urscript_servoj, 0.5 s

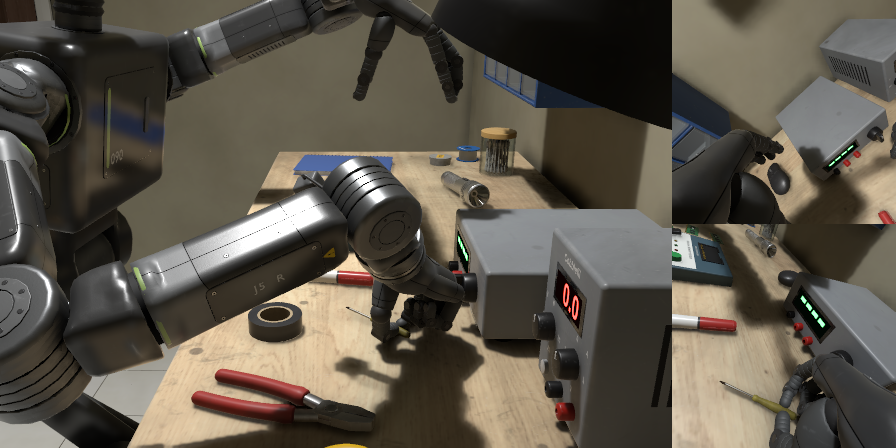R joints 58 51 -41 97 87 -74 -16, 513 -216 818, -15 12 -98, 62 78 -1, 0, tips 18 35 106, 20 54 108, 6 43 67, -10 40 60, -21 40 54. L joints 120 14 -79 94 75 -98 78, 504 -23 1066, 0 0 -100, -100 0 0, 96, tips 15 12 123, 21 -106 124, 4 -106 125, -13 -107 122, -28 -104 102. Torso joints 191. Camera 541 -860 1178, -14 93 -33, 99 15 -1
servoj([1.0072, 0.8824, -0.7170, 1.6885, 1.5220, -1.2985, -0.2763]) # right
rq_move(255) # right
set_thumb([0.018, 0.035, 0.106]) # right
set_index([0.020, 0.054, 0.108]) # right
set_middle([0.006, 0.043, 0.067]) # right
set_ring([-0.010, 0.040, 0.060]) # right
set_little([-0.021, 0.040, 0.054]) # right
servoj([2.0894, 0.2362, -1.3715, 1.6407, 1.3064, -1.7177, 1.3599]) # left
rq_move(0) # left
set_thumb([0.015, 0.012, 0.123]) # left
set_index([0.021, -0.106, 0.124]) # left
set_middle([0.004, -0.106, 0.125]) # left
set_ring([-0.013, -0.107, 0.122]) # left
set_little([-0.028, -0.104, 0.102]) # left
set_torso([0.191])

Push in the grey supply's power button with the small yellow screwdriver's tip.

servoj([0.9477, 1.0311, -0.6738, 1.9939, 1.2346, -1.2278, 0.4084]) # right
set_thumb([0.019, 0.044, 0.102]) # right
set_index([0.020, 0.046, 0.103]) # right
set_middle([0.006, 0.044, 0.063]) # right
set_ring([-0.010, 0.041, 0.057]) # right
set_little([-0.021, 0.041, 0.052]) # right
